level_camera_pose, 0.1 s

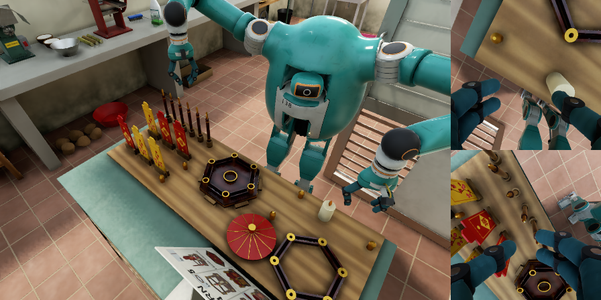R -166 478 875, 0 100 1, 93 0 37, 21, tips 0 -19 145, 12 19 146, -12 19 146. L 378 619 404, 1 100 1, -98 0 19, 56, tips 0 37 145, 12 -36 146, -12 -36 146. Base. Camera 776, -2 70 71, 100 2 0
R459620469500600501593500537021t500500500i500500500m500500500 L594655351501600501402500519056t500500500i500500500m500500500 B500500500

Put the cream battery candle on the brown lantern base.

R458620469500600501593500537022i500501500m500501500 L585655357501600501402500519057t500500501
